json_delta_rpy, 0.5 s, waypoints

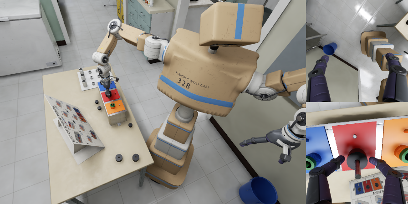R 96 -570 162, 0 0 -100, 74 67 0, 55, tips 0 -36 146, 0 35 146. L 287 331 517, 0 0 -100, 0 -100 0, 126, tips 0 74 146, 0 -74 147. Base. Camera 719 -4 1093, -60 -20 -78, -43 90 10

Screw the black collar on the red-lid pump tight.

{"right": {"position": {"x": -0.1, "y": 1.0, "z": 0.0}, "rotation": {"roll": 0.0, "pitch": -0.1, "yaw": 61.5}, "thumb": {"thumb_x": 0.0, "thumb_y": -0.5, "thumb_z": 0.0}, "index": {"index_x": 0.0, "index_y": 0.2, "index_z": 0.0}}, "left": {"position": {"x": 0.3, "y": -0.1, "z": 0.0}, "thumb": {"thumb_x": 0.0, "thumb_y": 0.1, "thumb_z": 0.0}}, "base": {"forward": 0.0, "left": 0.2, "turn_left": 0.0}}
